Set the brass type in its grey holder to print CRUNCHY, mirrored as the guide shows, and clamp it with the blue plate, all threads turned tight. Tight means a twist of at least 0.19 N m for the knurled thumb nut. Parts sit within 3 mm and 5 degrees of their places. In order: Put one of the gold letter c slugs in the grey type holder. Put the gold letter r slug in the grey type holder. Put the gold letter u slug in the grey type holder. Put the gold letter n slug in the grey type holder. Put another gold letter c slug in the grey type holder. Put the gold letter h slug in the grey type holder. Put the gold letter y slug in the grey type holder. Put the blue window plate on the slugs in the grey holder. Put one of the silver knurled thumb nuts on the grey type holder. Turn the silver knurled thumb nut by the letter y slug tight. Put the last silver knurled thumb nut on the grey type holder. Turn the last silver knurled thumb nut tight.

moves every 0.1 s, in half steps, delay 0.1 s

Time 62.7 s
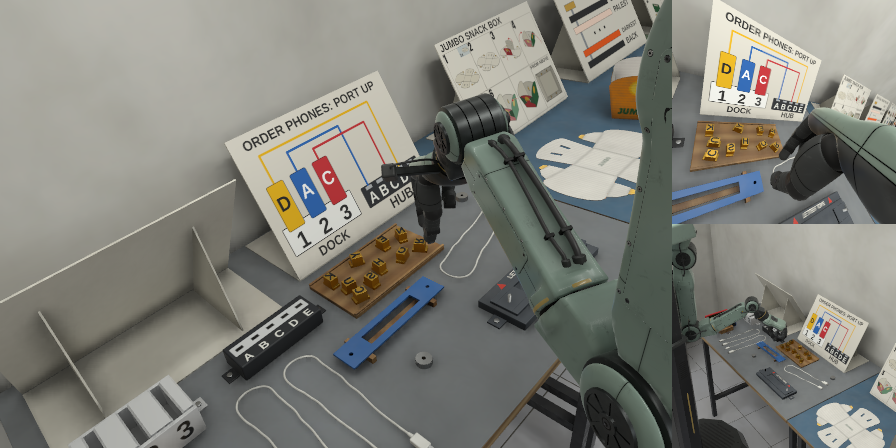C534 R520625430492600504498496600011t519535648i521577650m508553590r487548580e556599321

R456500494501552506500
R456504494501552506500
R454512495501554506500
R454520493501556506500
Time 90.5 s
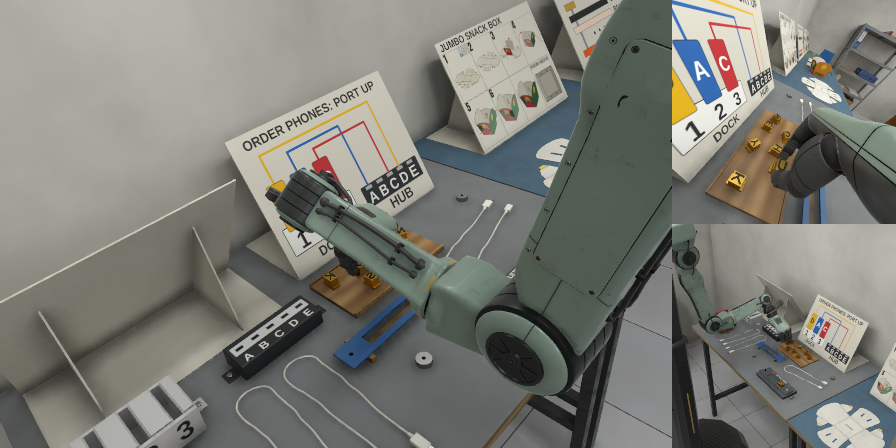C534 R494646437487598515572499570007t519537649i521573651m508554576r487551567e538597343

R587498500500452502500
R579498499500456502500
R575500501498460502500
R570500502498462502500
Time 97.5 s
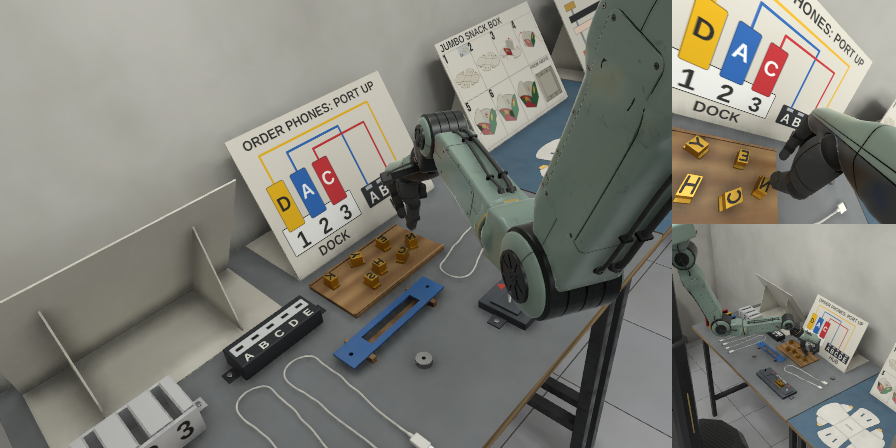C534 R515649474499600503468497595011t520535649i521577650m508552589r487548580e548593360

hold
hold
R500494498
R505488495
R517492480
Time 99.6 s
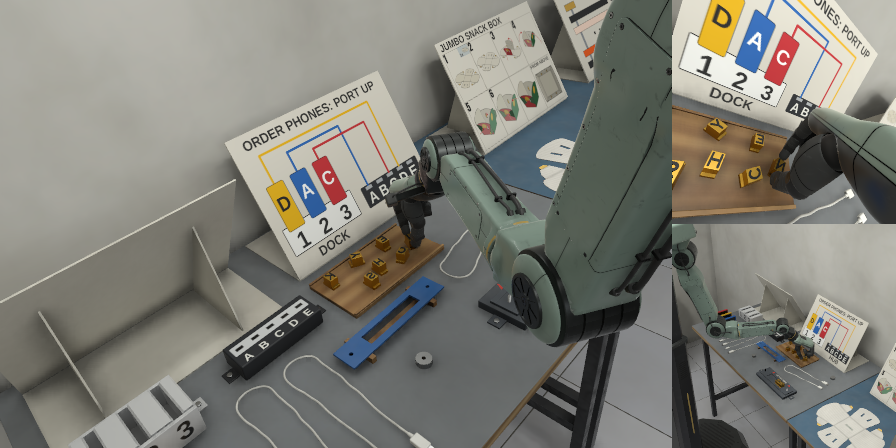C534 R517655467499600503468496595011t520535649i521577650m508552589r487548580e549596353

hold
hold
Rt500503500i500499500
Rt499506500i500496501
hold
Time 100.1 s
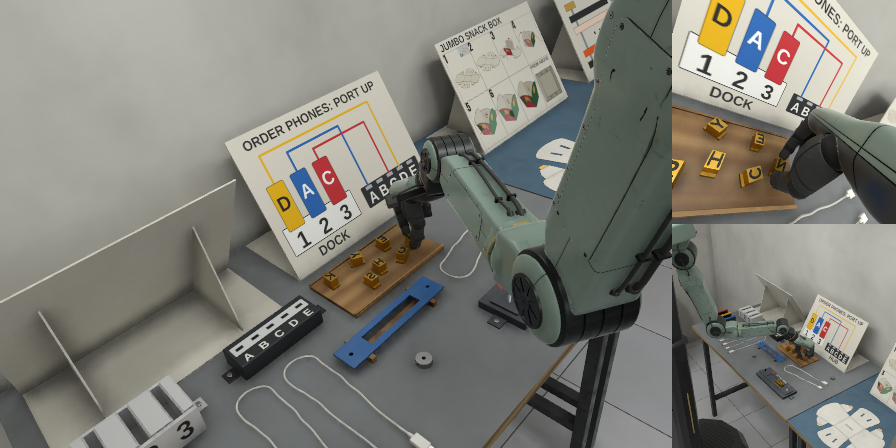C534 R516655467499600503468496595009t520536649i521577650m508552589r487548580e549596353

Rt500501500i500498500
Rt501504498i501496498
Rt501508497i501492497m500500497r500500497
Rt501512497i501490497m500499496r500500496
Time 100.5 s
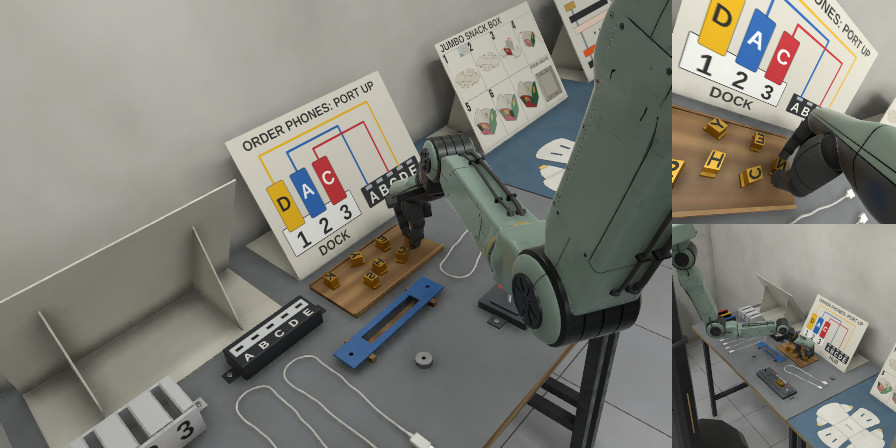C534 R516655467499600503468496595007t519538649i521575650m508552589r487548580e549596353

Ri501490497
Rm500500496r500500496
Rt501510497m500500496
Rm500500496r500500497
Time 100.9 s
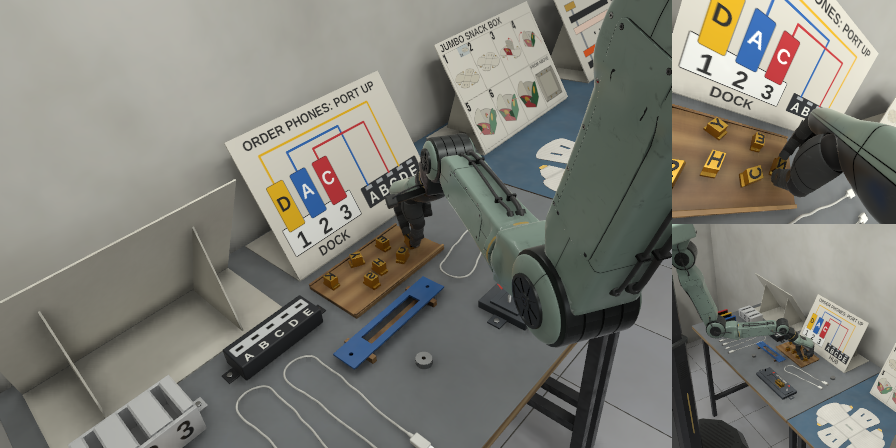C534 R516655467499600503468496595005t519539649i521575650m508552584r487548574e549596353

R500498500m500500496r500501497
R500488500
R500476500m500500496r500501497
R500462498
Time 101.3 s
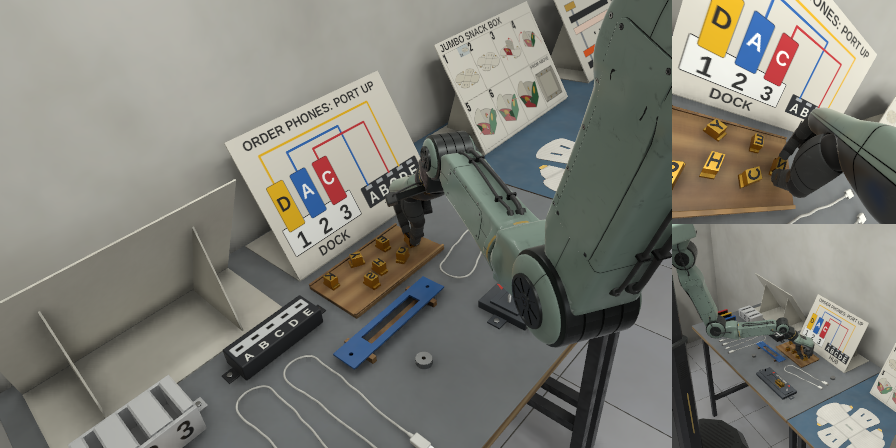C534 R516654467499600503468496595006t519539649i521575650m508552580r487549571e549596353

R505454497m500501497r500501497
R520464489498496500500
R538480477496490499500
R562494462494486497500m500501499r500502499
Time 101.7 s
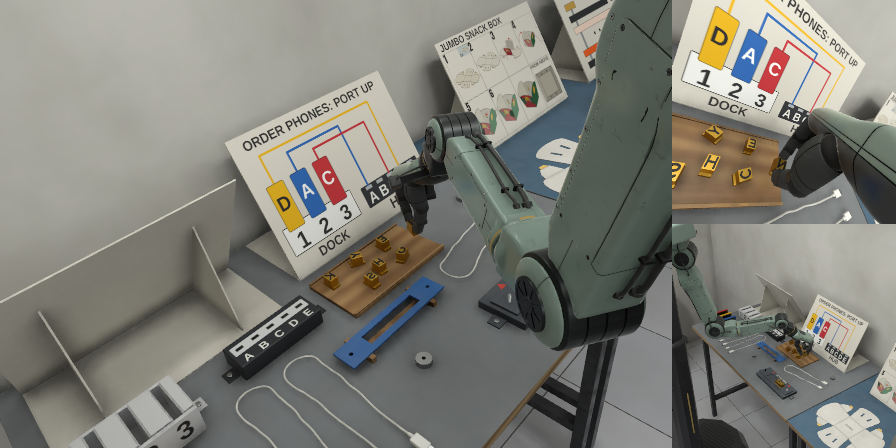C534 R519646465499600503466497594006t519539649i521575650m508553576r487550568e550596352

R580498451494482497500
R591500442492478497500
R597500441492478497500
R600500440492478497500
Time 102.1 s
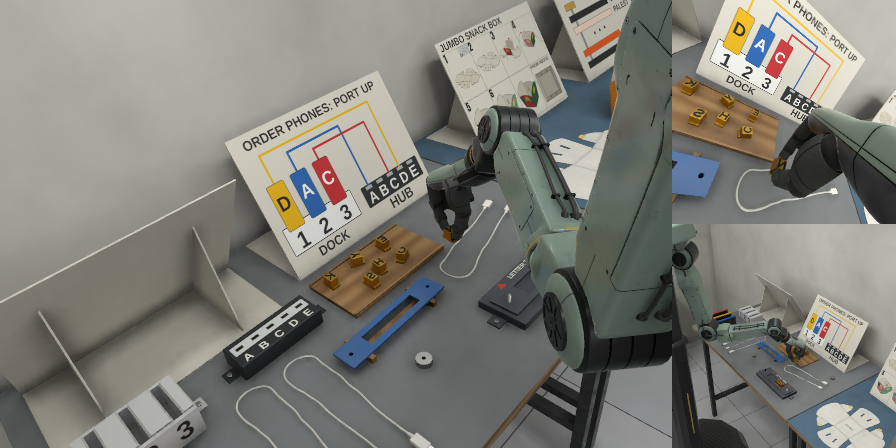C534 R537645454501600499453501588006t519539649i521575650m509554576r487552567e554598345

R598502439493478495500
R595502441493478495500
R591500442491478495500
R578500453493482495500
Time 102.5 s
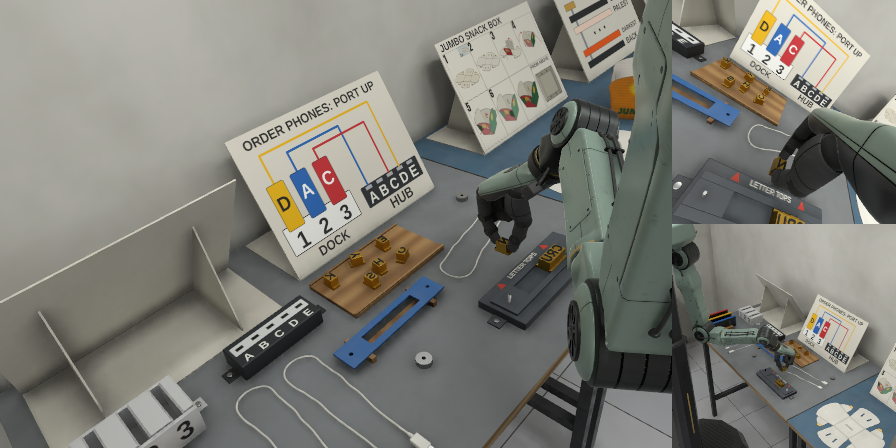C534 R558645440504600495439506579006t519539649i521575650m509554576r487552567e558599340

R557502466495488495500
R533504481
R515506492496496497500
hold
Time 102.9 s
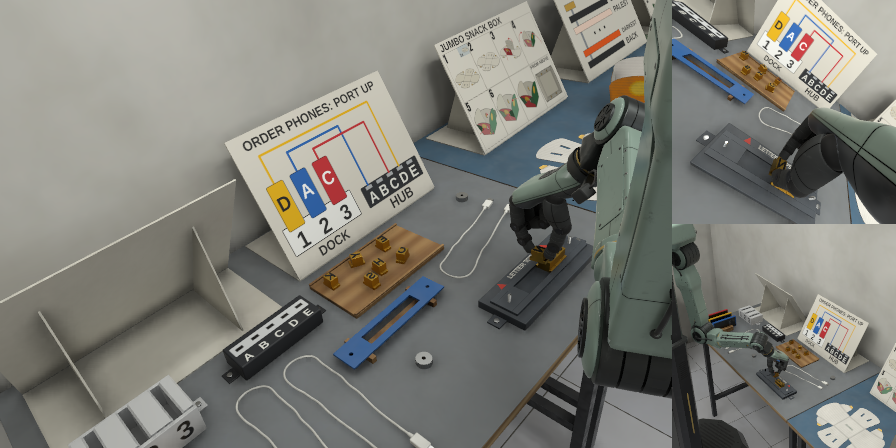C534 R569646434506600493433509574006t519539649i521575650m509554576r487552567e560599339

hold
hold
R500506500500502500500
R502514502500504500500
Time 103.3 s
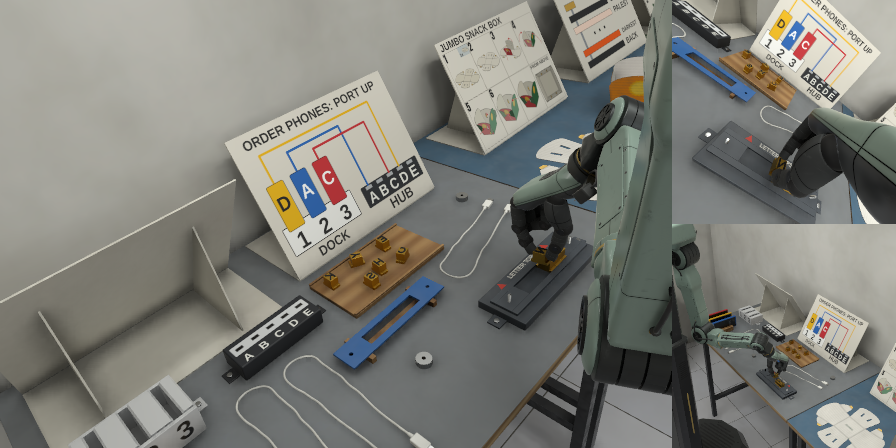C534 R570646434507599492433510573006t519539649i521575650m509554576r487552567e560599340

R502518502
R502518502
R500516500
R500512500
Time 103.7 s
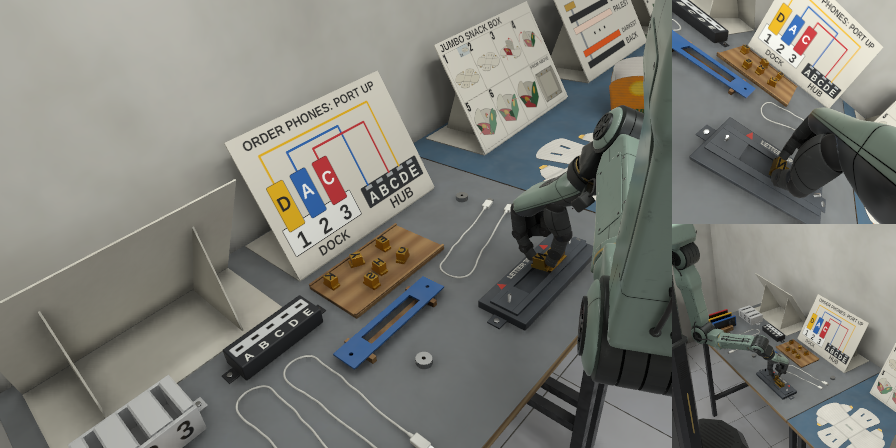C534 R570651434507599492434511574006t519539649i521575650m509554576r487552567e560599339

R500508500
R498504500
R498502502
R498500502
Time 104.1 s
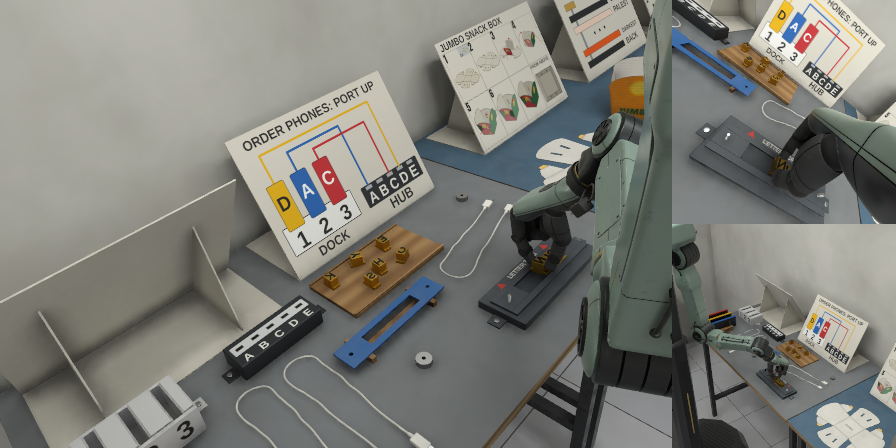C534 R570652434507599492434510574006t519539649i521575650m509554576r487552567e560599339

R500502500505500505500
R503502496511500510500
R505504495512500512500
R507506497513500510500
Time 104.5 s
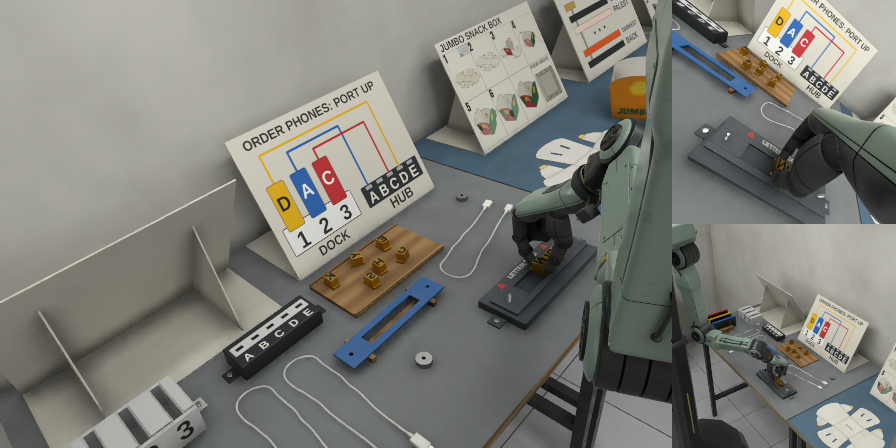C534 R570653434502600497434504575007t519538649i521574650m509554576r487552567e560599338

R506506499509500507500
hold
R502500500
hold
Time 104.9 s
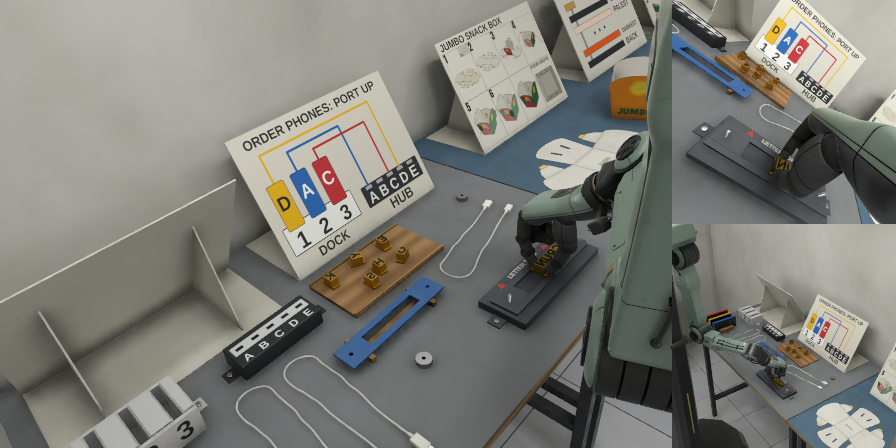C534 R571654434498600502434497575007t519538649i521574650m509554576r487552567e559599336

hold
R500500498t501505499i501495499
Rt500499500i500499500
Ri500501500
R498496500t500499500
R498486500i500501500
R498476500t500499500
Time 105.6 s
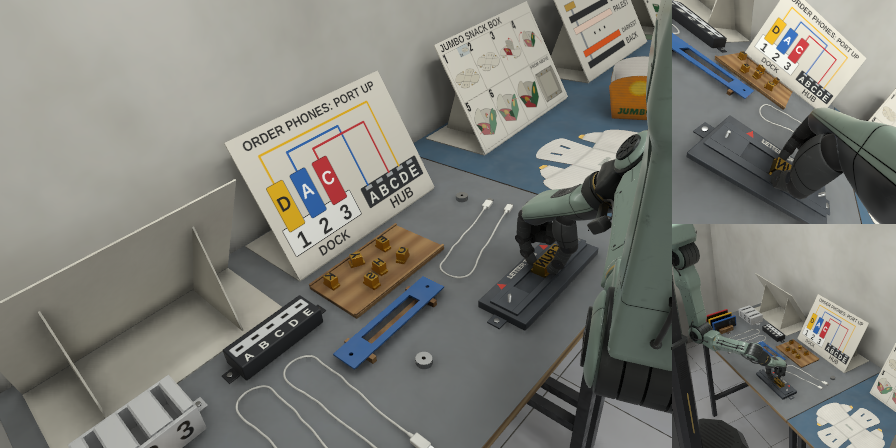C534 R570653434498600502434497575009t519536649i521576650m509554576r487552567e559599335

R493472503500504500500
R483476508500512500500m500499505r500498504
R455488516500528500500t500499500r500497508
R432496523500540500500m500499509r500497509
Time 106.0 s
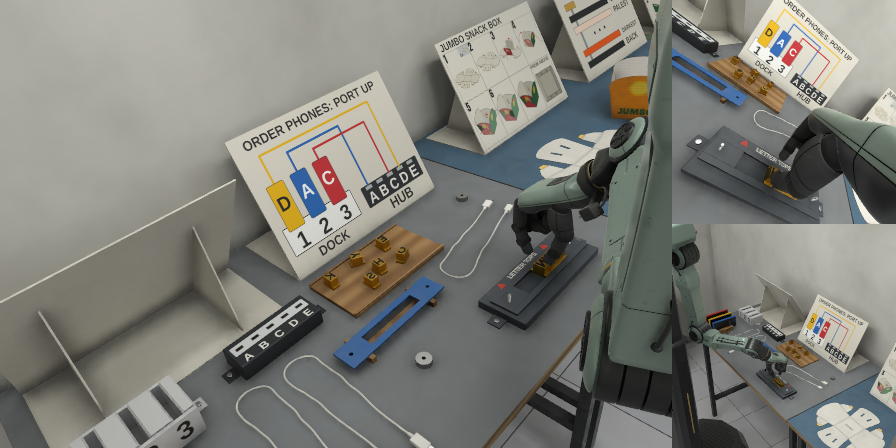C534 R568648435498600503439497579010t519536649i521577650m509553578r487551569e559599335

R426498524502544500500m499500506r500498508
R430500524502542500500m499501505
R434500525502540500500m500500503r500500503
R436500525502540500500m500500503
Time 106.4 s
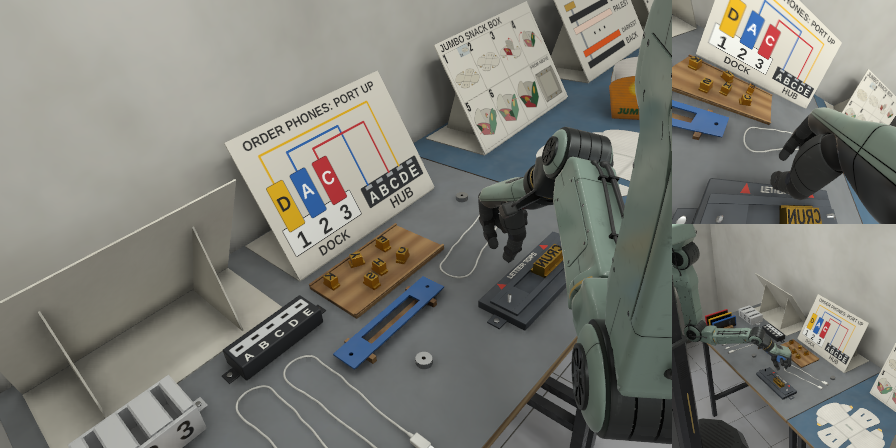C534 R552648440499600502467498594010t519535649i521577650m508553585r487548578e555600328

R436500523502540500500
R436500523502538500500m500500502
R436500523502536500500m500500502
R436500523500538500500
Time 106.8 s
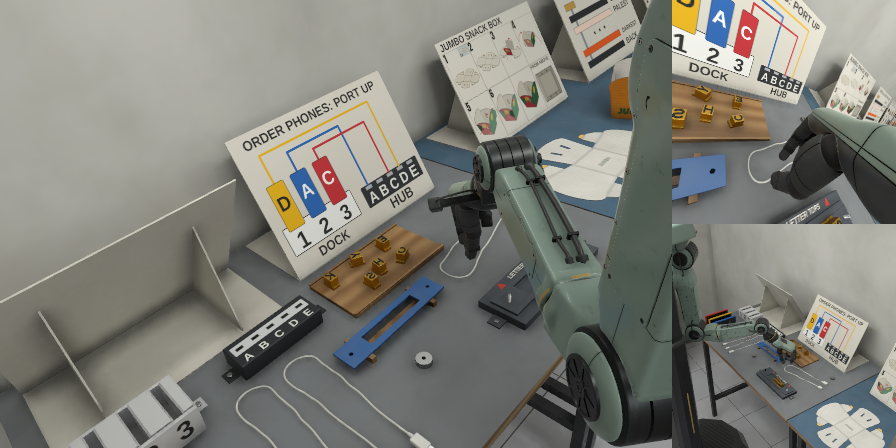C534 R540648445500600503493497600010t519535649i521577650m508553588r487549579e554600328

R436500523500540500500
R434498525502540500500
R434498525502540500500
R434498525500540500500
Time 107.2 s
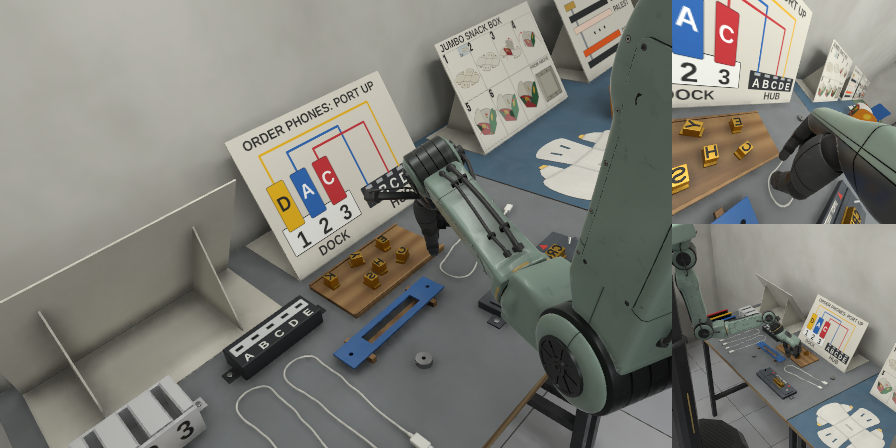C534 R524648451501600503526496596010t519535649i521577650m508552589r487549579e551599337

R447502521500532502500
R470508512500518502500
R490510503500506500500
R498504500500502500500
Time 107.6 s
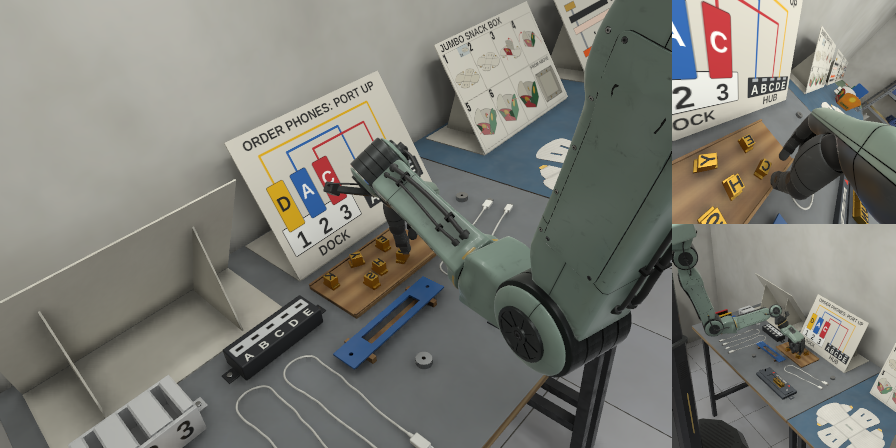C534 R515649454502600503545497589010t519535649i521577650m508552589r487549579e544597347

hold
hold
hold
R495502503
